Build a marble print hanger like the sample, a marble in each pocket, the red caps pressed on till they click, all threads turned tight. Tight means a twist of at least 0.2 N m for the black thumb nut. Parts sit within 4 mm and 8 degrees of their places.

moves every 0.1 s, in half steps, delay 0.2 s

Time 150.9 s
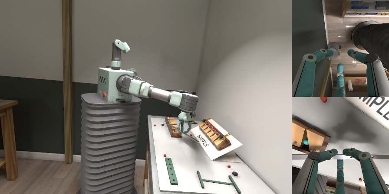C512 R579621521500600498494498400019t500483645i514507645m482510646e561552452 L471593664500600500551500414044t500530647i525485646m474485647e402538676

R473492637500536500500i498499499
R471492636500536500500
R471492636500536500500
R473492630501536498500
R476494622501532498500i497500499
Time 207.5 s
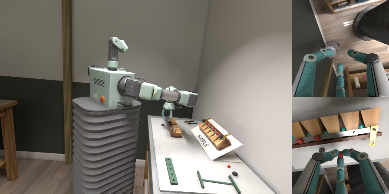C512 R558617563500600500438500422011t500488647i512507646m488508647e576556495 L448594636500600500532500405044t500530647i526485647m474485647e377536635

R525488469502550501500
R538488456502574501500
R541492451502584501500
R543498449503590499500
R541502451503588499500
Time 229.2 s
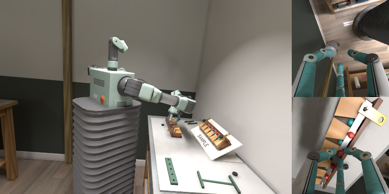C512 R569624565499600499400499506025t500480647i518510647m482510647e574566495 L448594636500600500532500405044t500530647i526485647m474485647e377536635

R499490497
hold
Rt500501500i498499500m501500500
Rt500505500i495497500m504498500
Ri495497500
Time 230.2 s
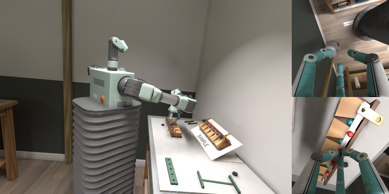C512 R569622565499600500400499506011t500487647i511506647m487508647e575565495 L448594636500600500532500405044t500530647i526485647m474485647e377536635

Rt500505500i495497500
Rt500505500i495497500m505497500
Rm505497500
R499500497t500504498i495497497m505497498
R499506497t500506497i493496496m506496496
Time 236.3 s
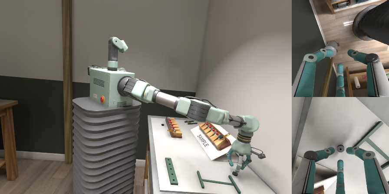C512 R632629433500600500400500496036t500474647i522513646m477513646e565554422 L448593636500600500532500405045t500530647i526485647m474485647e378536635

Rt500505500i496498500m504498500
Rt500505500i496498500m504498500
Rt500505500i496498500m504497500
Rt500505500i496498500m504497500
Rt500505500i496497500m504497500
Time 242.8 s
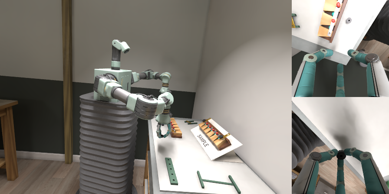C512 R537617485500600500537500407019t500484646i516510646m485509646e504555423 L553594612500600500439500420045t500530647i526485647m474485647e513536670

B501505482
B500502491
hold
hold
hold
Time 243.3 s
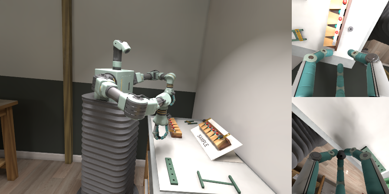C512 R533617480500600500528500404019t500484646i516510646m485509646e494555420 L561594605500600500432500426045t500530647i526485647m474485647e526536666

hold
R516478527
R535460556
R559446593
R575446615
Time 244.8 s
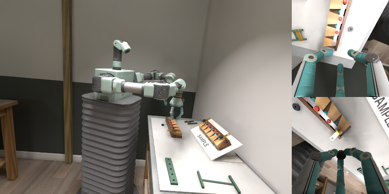C512 R564598529499600500528500404019t500484646i516510646m485509646e525541470 L561594605500600500432500426045t500530647i526485647m474485647e526536666

hold
hold
hold
hold
hold
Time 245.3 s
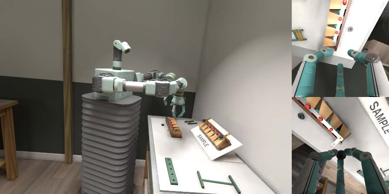C512 R568597534500600500528500404019t500484646i516510646m485509646e527540476 L561594604500600500432500426045t500530647i526485647m474485647e526536666

R500512500501472498500
R502528501501442498500e501520506 L499500494500498500500t500495500i495503500m504503500
R504542500501416498500 L513518473500482500500m505503500
R504546500504404498500 L529540445500464500500t500495500i495503500
R504546500504398498500 L547570416500444500500t500495500i495503500m505503500
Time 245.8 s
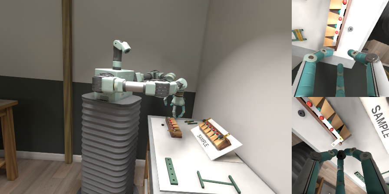C512 R568599534501600500540500409019t500484646i516510646m485509646e527541476 L561594605500600500433500426043t500529647i525485647m475485647e526536666

R504548500504396498500 L557588401500432500500t500495500i495503500m505503500
R504546500503396499500 L556596403500428500500t500495500i495503500m505503500
R503546502503400499500 L548592414498434499500t500495500i495503500m505503500
R501544503503420499500e500528512 L533578438499450497500t500495500i495503500m505503500
R498540503503444499500 L519562460499466497500t500495500i494503500m505503500
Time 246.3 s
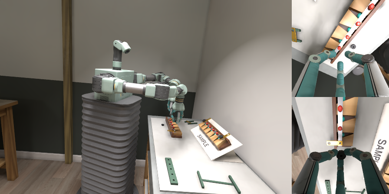C512 R570609535500600503591501458019t500484646i516510646m485509646e527545477 L570608589499600501464500407026t500521647i518490647m482490647e541540652

R497528501500470500500 L506540480499482497500t500495500i494504500m505503500
R497516501500486500500 L501520491t500495500i494504499m505503499
Lt500495500i494504499m506503499
Lt500495500i494503500m505503500
R497498498 Lt500495500i495503500m504503500
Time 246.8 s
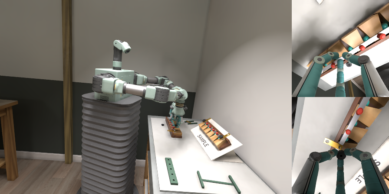C512 R570618535499600504600501497019t500484646i516510646m485509646e527549479 L575621581500600500488500401008t500513647i509495647m490494647e548547644

Lt500495500m504503500
Lt500498499i496502498m503502498
Lt500495497i493504496m507504496
L496504500500498500500t500495497m507504496
Rt501511495m514494494 L494518501
L494528501
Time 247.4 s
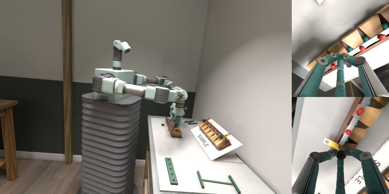C512 R570618535499600504600501497019t500484646i516510646m485509646e527549479 L576621580500600500488500401000t500509647i506497648m493496647e548547644

L494530501500498500500
L496524500
L496520500
L497516498
L497514498m506503497
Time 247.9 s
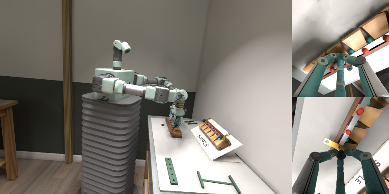C512 R570618535499600504600501497019t500484646i516510646m484509646e527549479 L575626581500600500490500401000t500508647i506497648m493497647e548549644

L497516498
Li495504497
L496514500
Lt500496498m505503497
Lt500486492i482511488m518510488
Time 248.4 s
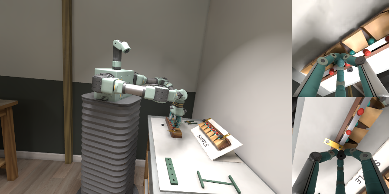C512 R570618535499600504600501497019t500484646i516510646m484509646e527549479 L575627581501600500490500400000t500508647i505497647m493497647e548550643

Lt500476484i471517474m529517475
L496514500t500475484i470518473m531517474
Lt500476483i469519472m531517473
Lt500475483i468519471m532518472
Lm532518471
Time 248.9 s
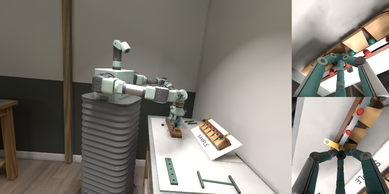C512 R570618535499600504600501497019t500484646i516510646m484509646e527549479 L575628581501600500490500401000t500506646i504497646m494497646e548550643

Lt500474482i467520469m533518470
R497502498498500499500 Lt500473481i466520468m534519469
R493506500497500498500t501510495i484490491m515494492 L496514500t500473480i465521467m534519468
R490510501494500498500
R490512501492500497500 Li466520467
R493512500492500497500
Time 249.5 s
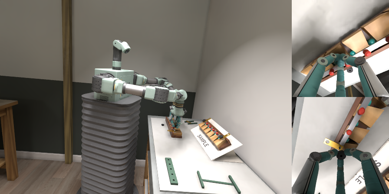C512 R570618535500600503600501497019t500484646i516510646m485509646e527549479 L575628581501600500490500401000t500506646i504497646m494498646e548551643

R493512500
R494510501
R496512500
R498512499
R498514499
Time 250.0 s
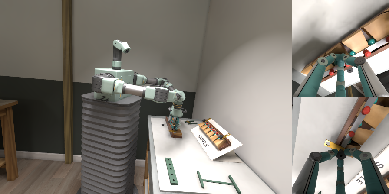C512 R569621535501600499600499497019t500484646i516510646m485509646e527550480 L575628581501600500490500401000t500506646i504497646m494498646e548551643

R498512499
R498512499
R498512499
R498510499
R498506499
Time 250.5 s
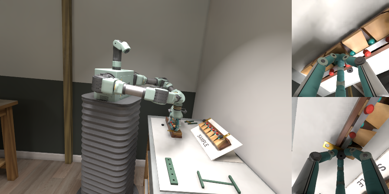C512 R569624535501600499600499497019t500484646i516510646m485509646e527552481 L575628581501600500490500401000t500506646i504497646m494498646e548551643

R498498499
hold
hold
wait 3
R498498499500546500500
R497500501499592502500t501515492i477486485m520491488 L494516501
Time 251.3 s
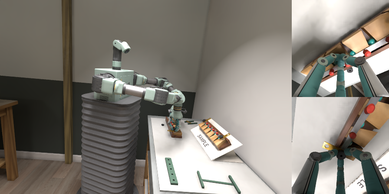C512 R569625535501600499600499497019t500484646i516510646m485509646e527553481 L575628581501600500490500401000t500506646i504497646m494498646e548551643

R499500502499630502500t501516492i475486484m521490488
R499500502500642500500t501516491m521489487e497528508
R500498500500644500500t501516491
R500498500500646500500t501516491
R501498498500646500500t502516492i476487485e497532508
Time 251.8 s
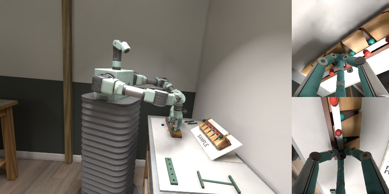C512 R569625536499600498574499432018t500485646i516509646m486509646e526555482 L575628581501600500490500401000t500506646i504497646m494498646e548551643

R503498499500646500500t502516492
R501498498500644500500t502516492
R502498497500644500500t502516491i475487483
R502498497500646500500t502516491i474486483
R502498497500646500500t502516492i475487484
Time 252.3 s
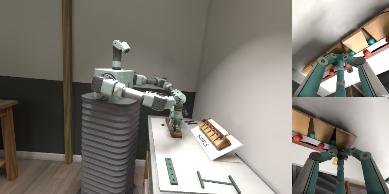C512 R569625536498600500468500405018t500485646i516509646m485509646e525563482 L575628581501600499490500401000t500506646i504497646m494498646e548551643

R500498496500646500500t502516492i476487485e497514501
R500498496500644500500t502516492
R500498496500646500500t502516491i476486484e498506499
R499498494500646500500t502516492i475486484
R499498494500646500500t502516491e499502497
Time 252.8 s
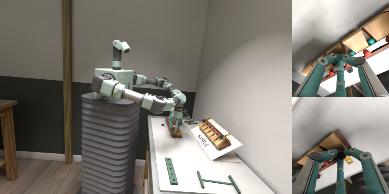C512 R570625536499600502402500481018t500485646i516510645m485509646e524566481 L575628581501600499490500401000t500506646i504497646m494498646e548551643

R499498494500644500500t502516491i476486484e499500497
R497498493500644500500t502516492i476487485
R496498495500644500500t502516492e498502496
R496498495502646501500t502516492i477487485e501498498
R496498495502646501500t502516492i476486485e502490497
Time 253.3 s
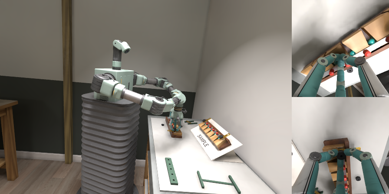C512 R570625535501600501427500568018t500485645i516510645m485509646e524567481 L575628581501600499490500401000t500506646i504497646m494498646e548551643

R495498497500646500500t502515492i477486485m522490487e503488499
R495498497500646500500t502515492e503488502
R494496498500646500500t502515492
R494496498502638501500t501512494i482489489m517492491
R496496500500598500500t500504498i493496497m506497497
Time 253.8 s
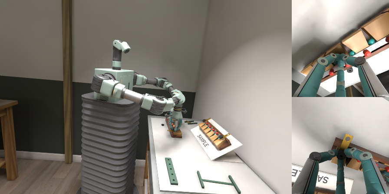C512 R569625535502600500523499597018t500485645i516510646m485509646e524566480 L575628581501600499490500401000t500506646i504497646m494498646e548551643

R496496500500552500500t500499500i500501500m499500500
R498496499500518500500t500498500i501501500m498500500
R498496499t500497500i502502500m497501500
Rt500496500i502502500m497501500
Rm497501500
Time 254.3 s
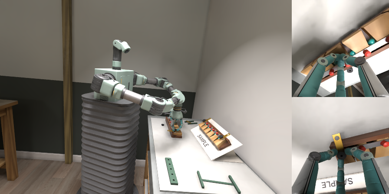C512 R569625535502600499570499571023t500483646i519511646m484511646e524568481 L575628581501600500490500401000t500506646i504497646m494498646e548550643

Rt500496500
Rt500497500i500499500m498500500
Rt500497500i501499500
R498498499500492500500
R498496499500450500500
R498496499500404500500t500499500m499500500
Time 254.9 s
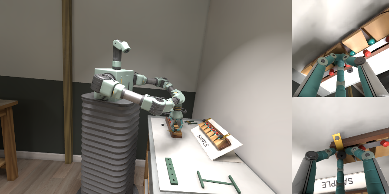C512 R569625535502600499570499572030t500477646i520512646m480512646e524568481 L575628581501600500490500401000t500506646i504497646m494498646e548550643

R498496499500366500500t500499500
R497498501500352500500t500499500
R500498500500348500500t500500501
R500498500500348500500
R500498500500346500500
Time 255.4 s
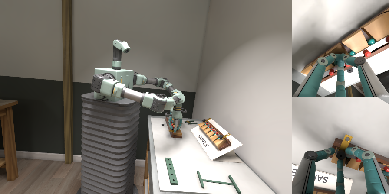C512 R569625535502600501501499600032t500476646i521512646m479512646e525563479 L575628581501600500490500401000t500506646i504497646m494498646e548550643

R498496499500346500500
R497498501500346500500
R498498499498346499500
R498498499498346499500
R498498499498346499500
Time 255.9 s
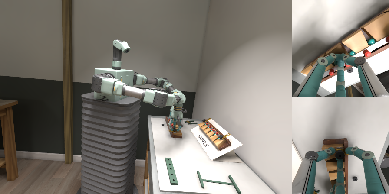C512 R569624535500600502411499546032t500476647i521512646m479512646e526556479 L575628581501600500490500401000t500506646i504497646m494498646e548550643

R498496499500348500500
R498498499500348500500
R498498499500346500500e504488512
R498498499500346500500
R500498500500346500500
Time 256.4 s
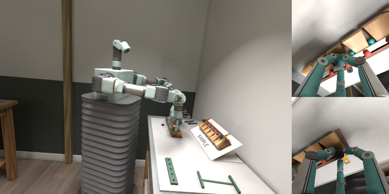C512 R569624535499600500427500432032t500476647i521512646m479512646e527549481 L575628581501600500490500401000t500506646i504497646m494498646e548551643

R500496500501346498500
R498498499501346498500
R498498499501346498500
R497498498500346500500
R498498499500346500500
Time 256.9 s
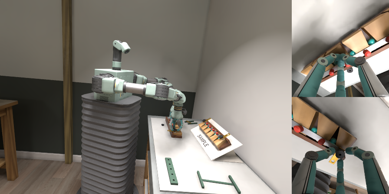C512 R569624535500600500529500404032t500476647i521512646m479512646e527545482 L575628581501600500490500401000t500506646i504497646m494498646e548551643

R498498499500346500500
R498500499501346498500
R498500499500346500500
R498500499500354500500
R498498499500396500500
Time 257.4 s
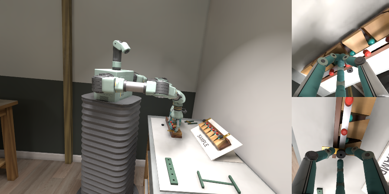C512 R569625535500600500599500483032t500476647i521512646m479512646e527542483 L575628581501600500490500401000t500506646i504497646m494498646e548551643

R498498499500444500500
hold
hold
hold
hold
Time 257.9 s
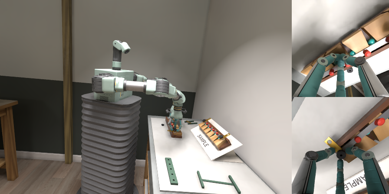C512 R569625535500600500596500529032t500476647i521512646m479512646e527541484 L575628581501600500490500401000t500506646i504497646m494498646e548551643

hold
hold
R500500500
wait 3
R498500499t500505500i497498500m503499500
R498500499500508500500i496498500m504498500
R498500499500548500500t500506499
R497500501500596500500t500506500i496498500m504498500
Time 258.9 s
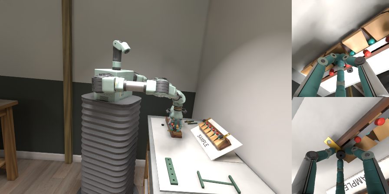C512 R569625535500600500596500529029t500478647i520511646m480511646e527541484 L575628581501600500490500401000t500506646i504497646m494498646e548551643

R497498501500632500500t500505500i496498500m504498500e500518496
R497498501500646500500t500499500i500501500m504498500
R500498500501650498500t500504498i495498498m504497498
R500500500500652500500t500512494i486492492m512492493
R499498502500652500500t500519490i477487486m520488487
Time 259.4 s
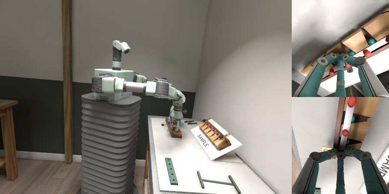C512 R569625536500600500590500456022t500482647i518510647m484510647e527543484 L575628581501600500490500401000t500506646i504497646m494498646e548551643

R500498500500652500500t500521489i476486484m522487485
R500496500500652500500i476487485m521488486
R501496498500652500500t500519490i477486485
R501496498500654500500e498524496
R501496498500654500500
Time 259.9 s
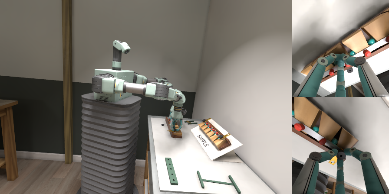C512 R569625536500600500502500400018t500484646i516510646m485508646e527546483 L575628581501600499490500401000t500506646i504497646m494498646e548551643

R499496497500652500500
R499496497500652500500
R499496497500652500500
R499496497500652500500
R499496497500652500500
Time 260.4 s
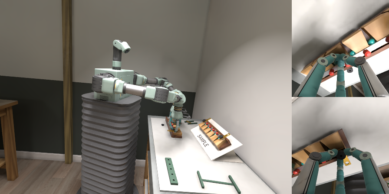C512 R569625536500600501412500453018t500484646i516509646m485508645e527550482 L575628581501600499490500401000t500506646i504497646m494498646e548550643

R498496496499652502500
R498496496499652502500e496530502
R497496498500652500500i477485485m522490486
R497496498500652500500
R497496498500652500500
